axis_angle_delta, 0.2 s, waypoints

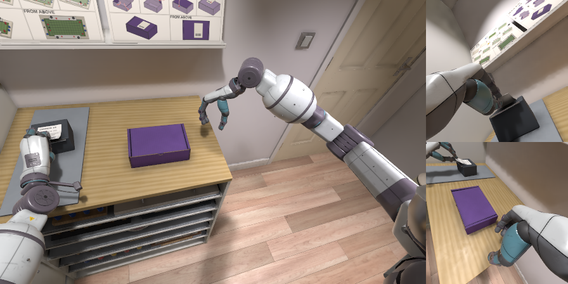R 768 -88 1022, -30 11 -95, 84 49 -21, 58, tips 21 19 153, 29 97 155, 6 97 154. L 893 496 1000, 88 0 -48, -48 1 -88, 0, tips 22 -48 152, 29 -65 154, 5 -65 153. Base. Camera 226 276 1630, 55 -39 -74, -44 -89 14

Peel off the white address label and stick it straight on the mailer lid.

right position: 0.0 0.0 0.0; gripper: 5.8; thumb: 0.0 0.0 0.0; index: 0.0 0.0 0.0; middle: 0.0 -0.1 0.0
left position: 0.3 0.0 3.3; rotation: -0.04 0.72 -0.69 0.1; thumb: 0.1 -0.5 -0.2; index: 0.0 0.5 -0.2; middle: 0.0 0.1 0.0
base: 0.0 0.0 0.0
